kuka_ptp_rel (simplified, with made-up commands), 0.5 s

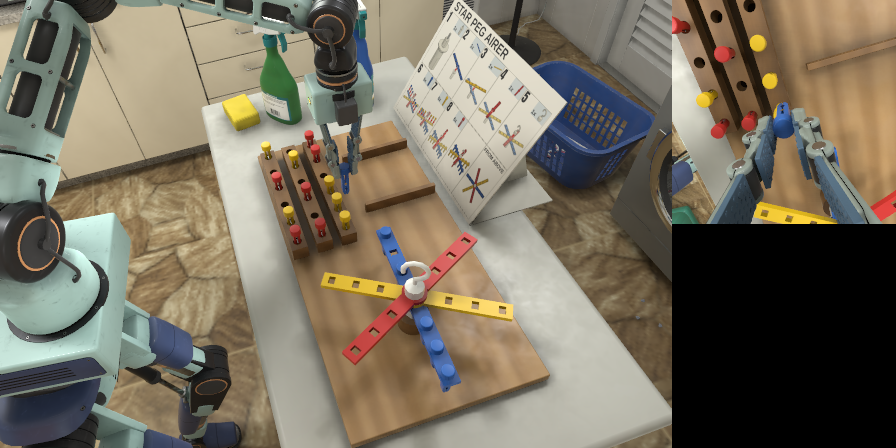R joints -67 54 -76 95 55 76 65, 508 179 195, -1 0 -100, 99 11 -1, 19. Torso joints 397. Base. Camera 419 -509 843, 6 65 -76, 98 -18 -8

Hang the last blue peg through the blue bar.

PTP_REL {A1 14.49, A2 0.14, A3 1.61, A4 -3.60, A5 -0.67, A6 0.56, A7 -10.05}
GRIP(0.3)
SET_torso({t1 1.3})
